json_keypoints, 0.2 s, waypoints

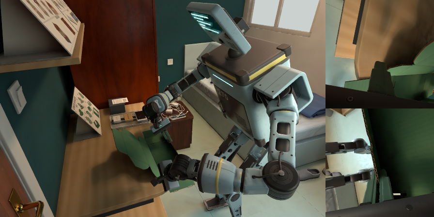R 413 -74 798, -38 36 -85, 92 2 -40, 3. L 556 190 805, 29 -52 -80, 0 -84 54, 0. Base. Camera 709 795 1517, -25 -84 -49, -95 31 -3
{"right": {"points": [458.3, -117.4, 900.0, 402.4, -74.3, 802.3, 423.2, -73.8, 793.2]}, "left": {"points": [520.9, 252.8, 900.8, 556.3, 182.1, 810.0, 556.3, 198.9, 799.1]}, "base": [0.0, 0.0, 0.000]}

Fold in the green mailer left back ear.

{"right": {"points": [496.8, -115.1, 875.2, 414.1, -72.9, 798.5, 429.3, -72.5, 785.0]}, "left": {"points": [520.2, 251.4, 900.3, 555.4, 180.8, 809.3, 555.4, 197.9, 798.3]}, "base": [-0.1, 0.1, 0.000]}
